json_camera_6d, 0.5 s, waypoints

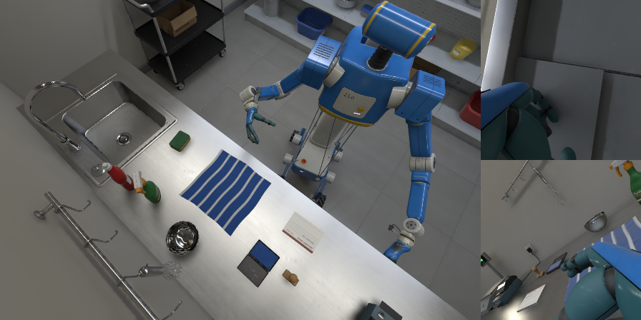R 113 -127 1068, 73 66 -19, -68 66 -31, 96, tips 15 -12 123, 21 106 124, 4 106 125. L 666 496 1063, -7 95 30, 85 -10 52, 25, tips 16 -20 107, 16 -76 108, 7 -44 74. Base. Camera 1951, 1 -43 -90
{"right": {"position": [0.113, -0.127, 1.068], "rotation": [0.079, -0.355, -0.931, -0.681, 0.663, -0.311], "gripper": 0.096, "thumb": [0.015, -0.012, 0.123], "index": [0.021, 0.106, 0.124], "middle": [0.004, 0.106, 0.125]}, "left": {"position": [0.666, 0.496, 1.063], "rotation": [-0.527, -0.284, 0.801, 0.847, -0.103, 0.521], "gripper": 0.025, "thumb": [0.016, -0.020, 0.107], "index": [0.016, -0.076, 0.108], "middle": [0.007, -0.044, 0.074]}, "base": [0.000, 0.000, 0.000]}

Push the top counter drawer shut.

{"right": {"position": [0.113, -0.127, 1.068], "rotation": [0.079, -0.356, -0.931, -0.680, 0.663, -0.311], "gripper": 0.096, "thumb": [0.015, -0.012, 0.123], "index": [0.021, 0.106, 0.124], "middle": [0.004, 0.106, 0.125]}, "left": {"position": [0.660, 0.504, 1.061], "rotation": [-0.527, -0.285, 0.801, 0.847, -0.104, 0.521], "gripper": 0.026, "thumb": [0.016, -0.019, 0.106], "index": [0.016, -0.076, 0.107], "middle": [0.007, -0.044, 0.073]}, "base": [0.000, 0.000, 0.000]}
